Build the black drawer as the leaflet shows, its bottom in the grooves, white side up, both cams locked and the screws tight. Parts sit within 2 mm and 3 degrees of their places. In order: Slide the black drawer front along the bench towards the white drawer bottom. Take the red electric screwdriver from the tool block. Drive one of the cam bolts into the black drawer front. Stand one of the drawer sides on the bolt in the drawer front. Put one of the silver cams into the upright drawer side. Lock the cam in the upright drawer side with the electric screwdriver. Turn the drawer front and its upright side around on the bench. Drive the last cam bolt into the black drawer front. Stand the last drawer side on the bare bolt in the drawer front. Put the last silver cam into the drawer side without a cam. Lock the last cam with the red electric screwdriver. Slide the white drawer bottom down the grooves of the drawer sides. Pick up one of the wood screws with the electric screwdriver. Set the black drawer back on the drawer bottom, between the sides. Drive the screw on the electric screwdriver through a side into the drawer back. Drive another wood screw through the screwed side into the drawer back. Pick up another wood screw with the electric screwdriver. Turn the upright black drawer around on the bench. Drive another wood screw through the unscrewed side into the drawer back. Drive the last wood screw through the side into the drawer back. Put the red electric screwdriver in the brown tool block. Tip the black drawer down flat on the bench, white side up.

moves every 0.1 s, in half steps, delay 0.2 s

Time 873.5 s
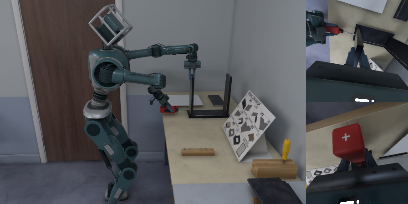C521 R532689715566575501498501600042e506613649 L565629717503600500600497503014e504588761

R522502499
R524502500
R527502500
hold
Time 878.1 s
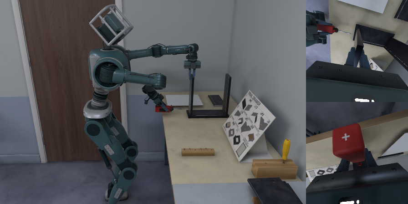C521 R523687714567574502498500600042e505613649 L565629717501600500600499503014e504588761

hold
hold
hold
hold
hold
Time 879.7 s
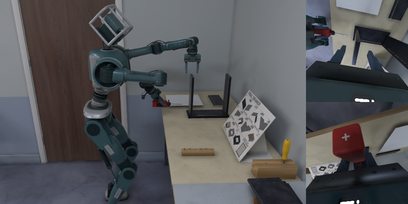C521 R517675714567574502498500600042e507607649 L565617722504600502600497492074e503583764

L506546550507536490500
L506546550507536490500
L505546548507536490500
L505544548507536490500
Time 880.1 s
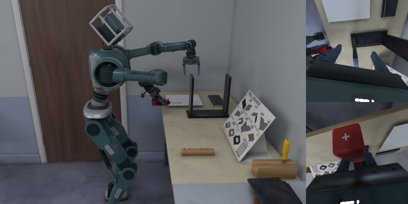C521 R517674714567574502498500600042e507607648 L566626732511599505593491465089e499588774

R498498501 L505542548507536490500
L506544550507536490500
L506546550506536491500
R500498500 L506544547505536489500
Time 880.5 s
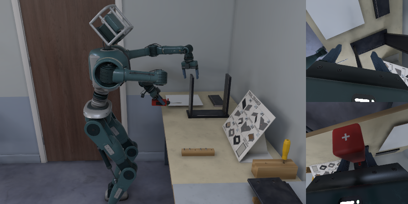C521 R516674714567574502498500600042e507607649 L568636743520598507580488441089e495592784

L506544547506538488500
L506544547507538490500
L503544547507536490500
L505542548507534490500
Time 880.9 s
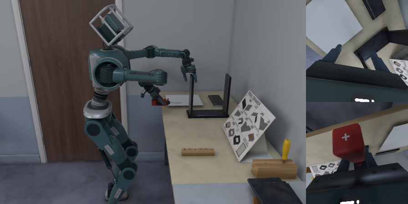C521 R516674714567574502498500600042e507607649 L569646753529596504559486421089e489597792

L505544548507536490500
L506544547507536490500
L505544545507536490500
L505544545506536488500
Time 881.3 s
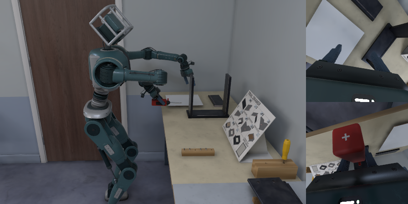C521 R517674714567574502498500600042e507607649 L570655763536593501535488407089e483601798

L503544547506536488500
L505542548507536490500
L505542545507538490500
L505544545507538490500
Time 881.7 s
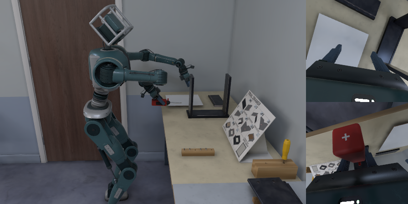C521 R517674714567574502498500600042e507607649 L571665773542590495508491401089e477606802

L503544547507536490500
L503542547507536490500
L503538542507534490500
L501524526505522494500
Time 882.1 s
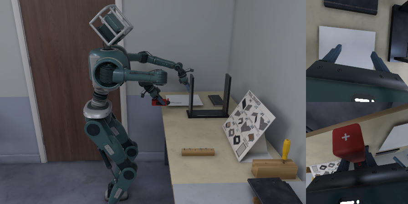C521 R517674714567574501498500600042e507607649 L573674783546588488481496402089e474610803

L501510509
hold
L500500500
hold
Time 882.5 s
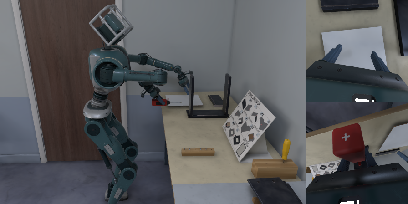C521 R517674714567574501498500600042e507607649 L573678787547587484468500405089e474612803

hold
L500522493
L498544487
L497556482
L497552482500498500500
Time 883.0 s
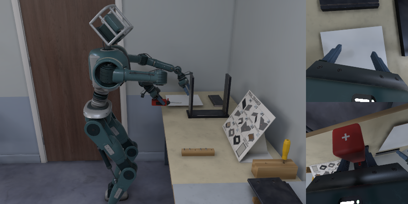C521 R517674714567574501498500600042e507607649 L573683786547587484468500405089e475614802

L498548487
L499540491
L500532497
L496532498
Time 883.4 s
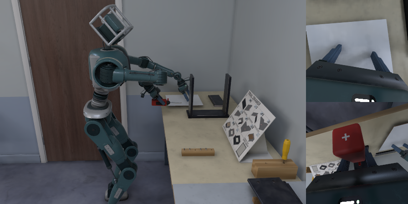C521 R516674714567574502498500600042e507607649 L573692783548586485469500405089e476618799

L496534498
hold
hold
hold
L479526491
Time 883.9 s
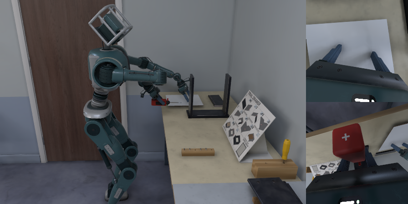C521 R516674714568574502498500600042e507607649 L573692783549586484469501405089e476619799

L460520482e481488521
L446516475
L441512475
L442510477
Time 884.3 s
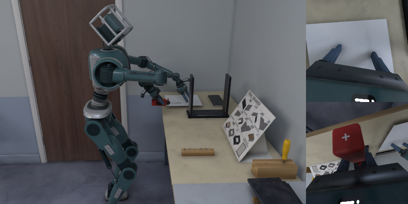C521 R516674714567574502498500600042e507607649 L568692781549586485469501405089e472616803

L445510478500502503500
L448510478
L449510480
L452510480
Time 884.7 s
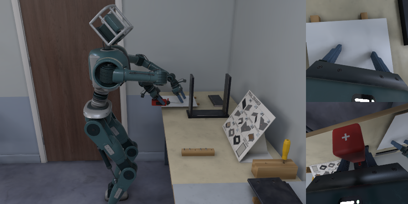C521 R516674714567574502498500600042e507607649 L558693776549585484469501405089e466614807

L453510482499502506500
L456510482
L460508484
L471508491
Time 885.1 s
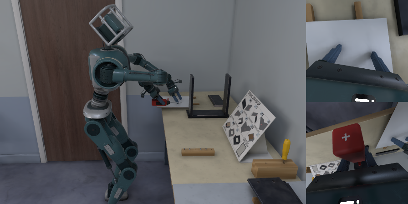C521 R517674714567574502498500600042e507607649 L549693772549586484468501405090e461613810

hold
hold
hold
L494474499
L494442499
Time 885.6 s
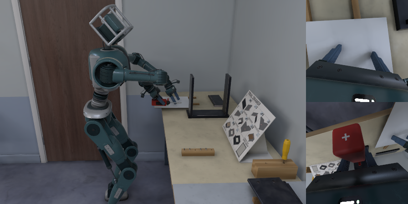C521 R517674714567574501498500600042e507607649 L546693771548586484468501405090e459613811

L502416499
L500424497
L500452500
L501482502500500500500
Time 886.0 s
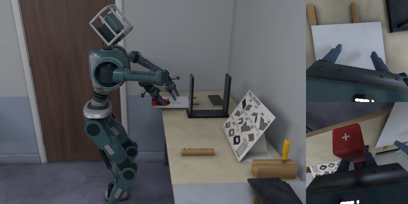C521 R516674714567574501498500600042e507607649 L546681771548586484468500405089e456608814

L500498500
hold
hold
hold
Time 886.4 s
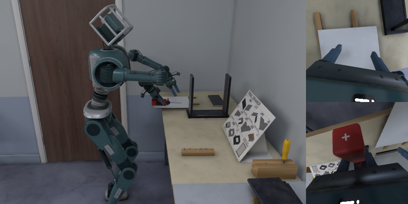C521 R517674714567574501498500600042e507607649 L546676771547587484468500405089e455607814

R500454500
R500410500
R500388500
R499392498e506436491
R500390500
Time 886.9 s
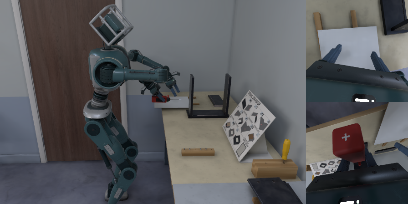C521 R517662714567574502498500600042e508599647 L546676771547586484468500405089e455607814

R500390500
R500392500
R500394500500498500500e490422493
R497390500e480396492
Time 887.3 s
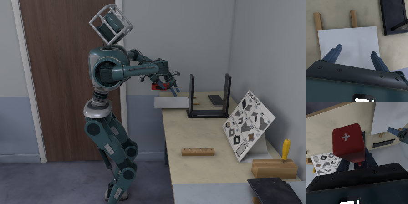C521 R517639714567574501498500600042e509586645 L546676771547587484468500405089e456606814

R497398500e475404493
R500434500e484444494
hold
R500498500
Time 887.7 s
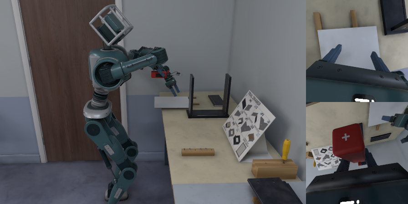C521 R516617714567574502498500600042e505568643 L545676771547586484468500405089e455607814

hold
R498498501 L500498500e503492500
R500490500e498490501 L500490500e503484500
R500474500e498474501 L500474500e500472500
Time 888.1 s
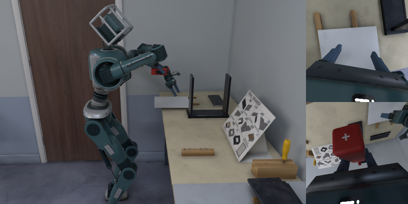C521 R516617714567574502498500600042e505568643 L545676771547587484468500405089e456606814

R500458500e500460500 L498460501e498462501
R499448498e498452501 L500448500e498454501
R499448498e498452501 L500450500e500454500
R500450500e498454501 L500452500e500456500
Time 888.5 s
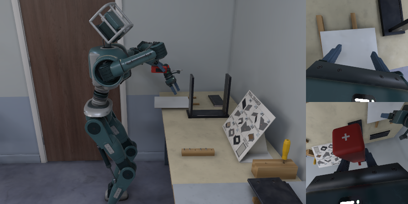C521 R517610714567574502498500600042e505561643 L545670771547586484468500405089e455599814

R500458500e500458503 L500460500e500458500
R498464501e501460502 L500464500e502458499
R498476501e502470503 L499478498e503468498
hold
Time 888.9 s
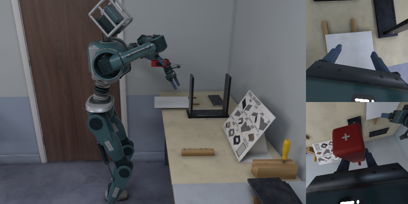C521 R517600714567574502498500600042e505552643 L546660771547586484468500405089e455589814

hold
hold
hold
hold
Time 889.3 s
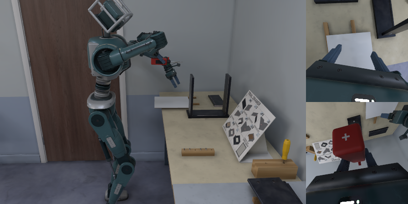C521 R517599714567574502498500600042e505550643 L546658771547587484468500405089e456588814

B503499500
B514495499
B529490498
B542485497
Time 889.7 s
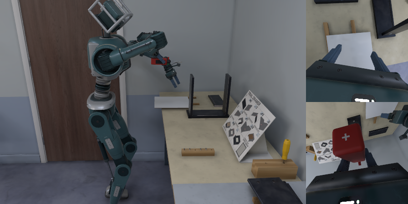C521 R517598714567574502498500600042e507550642 L546658771548586484468500405089e458588813

B548483497
B546483497
B537487497
B522492498
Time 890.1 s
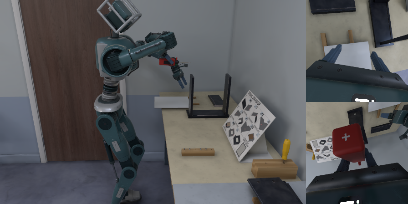C521 R536599707567574501499500600042e525550635 L565658764547587483467500406089e478588807

hold
R492496503499500498500
R493496500
hold
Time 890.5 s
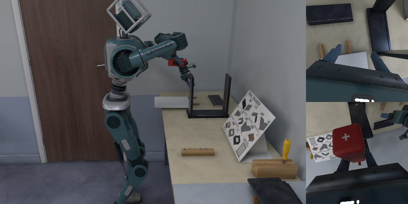C521 R544599704567574501499500600042e531550633 L574658761547587483467500406089e484588805

hold
hold
hold
hold
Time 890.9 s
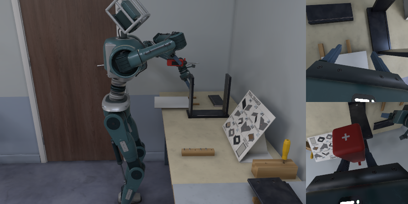C521 R544599704567574501499500600042e531550633 L573658761547587483467500406089e484588805

hold
L510478469484500499474
L518454438468498496460
L523444425462498495460
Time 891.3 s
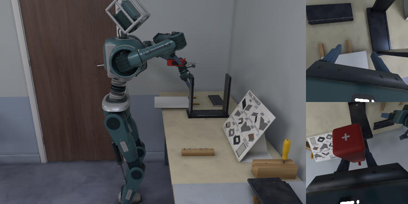C521 R543599704567574501499500600042e531550633 L573658760547586482467499406089e484588805

L523444425462498495465
L522442428461496493500
L520442432462496495500
L522440438462496495500
